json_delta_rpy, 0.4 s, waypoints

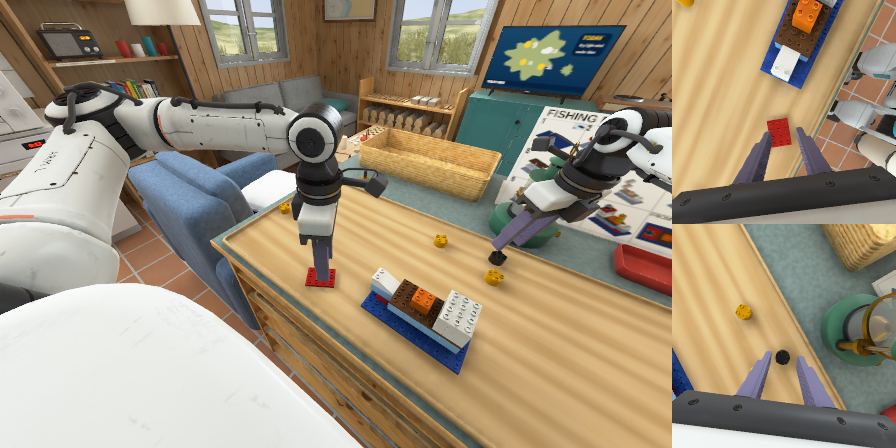R 656 -52 73, 12 15 -98, 78 -62 0, 46. L 359 242 74, 0 -1 -100, -86 -51 0, 46. Base. Camera 138 50 432, 61 45 -65, 59 -80 0

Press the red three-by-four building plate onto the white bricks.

{"right": {"position": {"x": 0.1, "y": -0.1, "z": -0.1}}, "left": {"position": {"x": -1.8, "y": 12.7, "z": -4.1}, "rotation": {"roll": 0.4, "pitch": 0.2, "yaw": 1.4}}}
